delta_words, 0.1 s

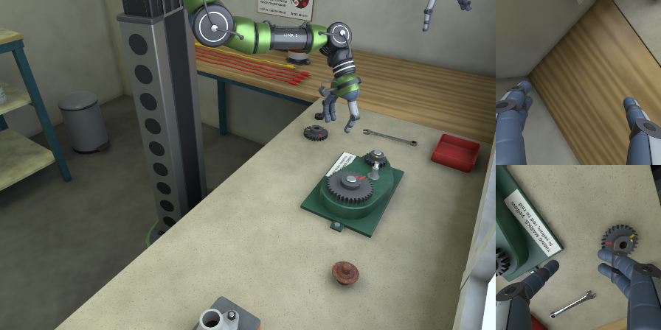R 273 532 924, 0 100 0, -50 0 87, 55, tips 0 -37 146, 12 36 146, -12 36 146. L 671 316 1265, 41 91 -1, -89 39 -24, 126, tips 0 75 145, 12 -74 147, -12 -74 147. Base. Camera 629, 0 60 80, 100 0 0

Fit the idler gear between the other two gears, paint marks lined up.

R left 31 down 18 away 56 ccw 16 open 1t500500500i500501500m500500500 L right 0 tipaway 0 B500500500
